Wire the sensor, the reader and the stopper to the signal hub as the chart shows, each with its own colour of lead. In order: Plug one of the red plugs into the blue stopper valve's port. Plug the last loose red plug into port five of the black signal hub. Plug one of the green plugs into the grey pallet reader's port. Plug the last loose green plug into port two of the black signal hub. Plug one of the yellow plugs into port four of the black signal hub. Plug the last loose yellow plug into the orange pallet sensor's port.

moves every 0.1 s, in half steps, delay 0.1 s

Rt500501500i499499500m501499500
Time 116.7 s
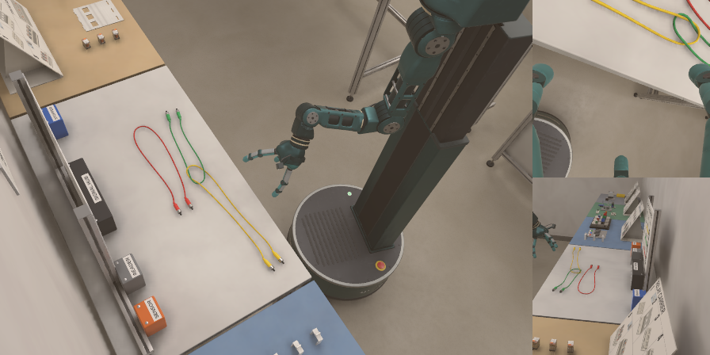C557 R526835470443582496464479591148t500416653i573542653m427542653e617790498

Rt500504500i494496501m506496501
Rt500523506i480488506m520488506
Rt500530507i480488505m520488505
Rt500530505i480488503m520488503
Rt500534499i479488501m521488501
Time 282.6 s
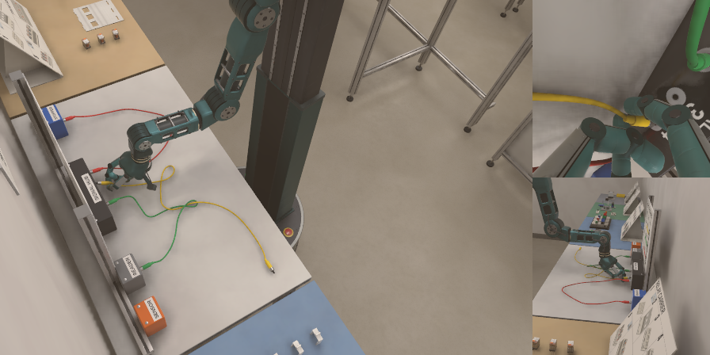C557 R402847455432569475435428476024t500529605i514508652m487508651e486788498

Ri504502500
Rt500500501
Rt500500502
hold
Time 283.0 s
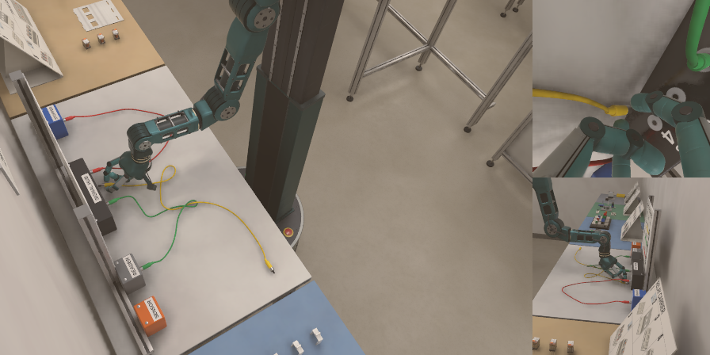C557 R402847455432569475435428476031t500529604i518510652m482511652e486788498

hold
hold
hold
R494502503497514505500
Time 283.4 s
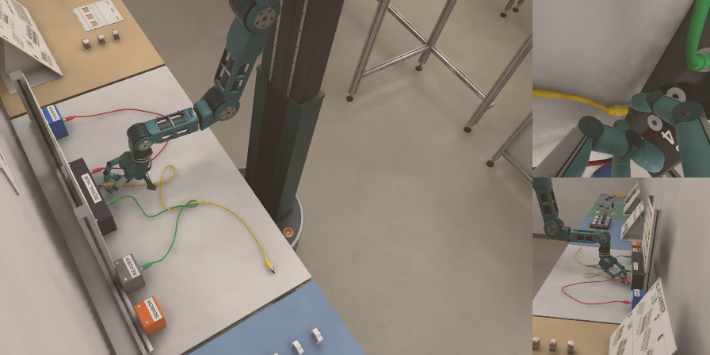C557 R402847455432569475435428476031t500529606i518511652m481511652e486788498

R491506506496524511500
R494510503498518509500
R498510502499508504500
R498506502
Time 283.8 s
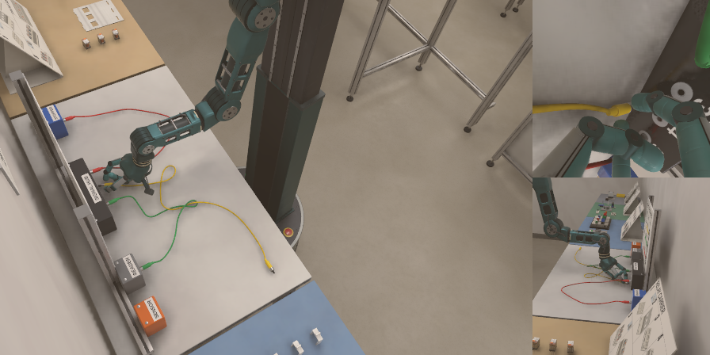C557 R400848456426565483437424485031t500529606i518511652m481511652e487788497

R500504500
hold
R500500500
Ri494497501m506497501
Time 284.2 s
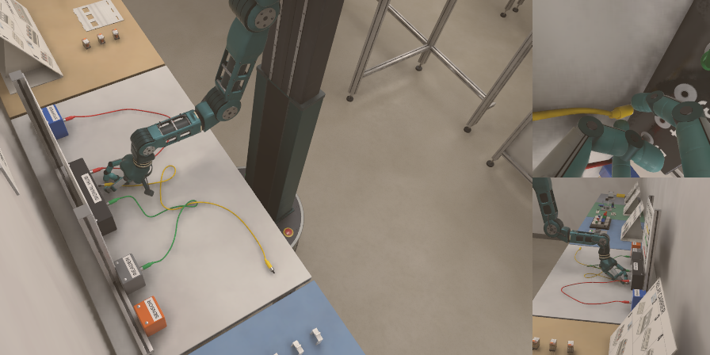C557 R400849456426565483437424485032t500529606i518511652m481511652e487788497

hold
hold
Ri494496499m507496499
hold
